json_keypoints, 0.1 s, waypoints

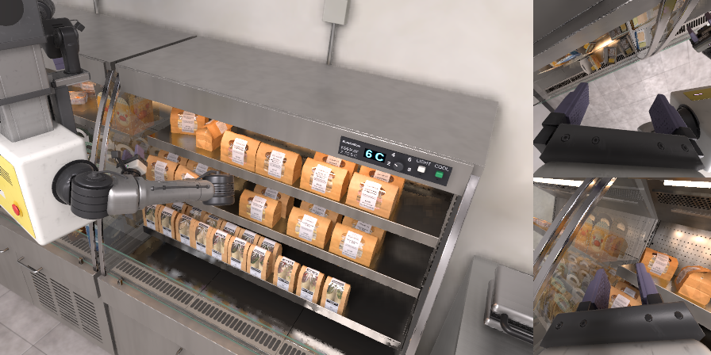R 357 73 1287, 64 71 30, 53 -69 50, 42. L 288 357 1569, 14 -1 -99, -38 -92 -4, 94. Base. Camera -369 -1125 2065, 66 52 -54, 65 -76 6
{"right": {"points": [281.0, -12.6, 1250.6, 340.6, 94.0, 1271.6, 373.8, 51.2, 1302.4]}, "left": {"points": [270.7, 358.8, 1687.6, 266.1, 304.5, 1566.4, 309.6, 409.7, 1571.3]}, "base": [0.0, 0.0, 0.000]}

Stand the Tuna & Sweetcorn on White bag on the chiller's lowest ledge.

{"right": {"points": [281.7, -13.4, 1214.9, 340.7, 93.7, 1235.2, 373.7, 51.5, 1266.8]}, "left": {"points": [270.8, 358.5, 1651.6, 266.0, 304.5, 1530.3, 309.6, 409.7, 1535.3]}, "base": [-0.2, 0.5, 0.000]}
